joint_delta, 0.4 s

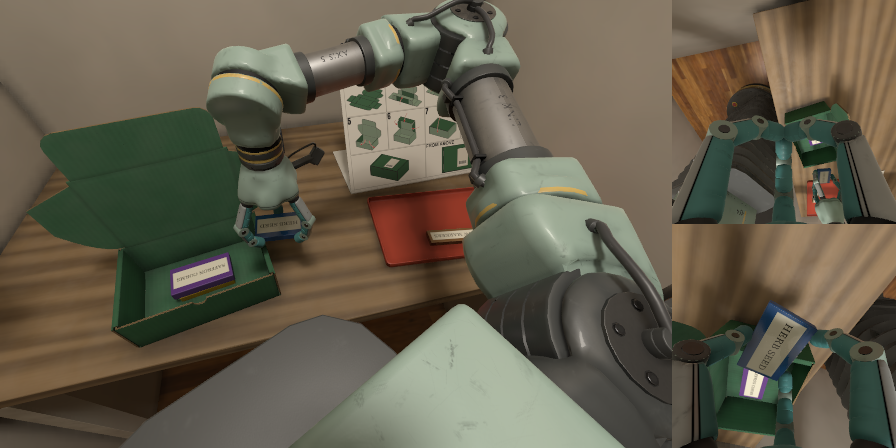R joints 106 39 -98 121 -111 103 75, 410 -156 920, 0 0 -100, -89 45 0, 66, tips 0 -46 146, 33 21 146, -32 20 146. L joints 124 40 -97 85 -117 137 -7, 492 254 1116, 0 0 -100, 100 -5 0, 0, tips 0 8 133, 7 -4 133, -6 -4 133. Torso joints 270. Base. Head -36 49. Camera 89 -46 1303, 53 -39 -75, -59 -81 0

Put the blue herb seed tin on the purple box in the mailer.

R462321504358497473443483t500511498i495494499m505494499 L500500500501500500500500t500497498i496502497m504503497 B500500500 E501500
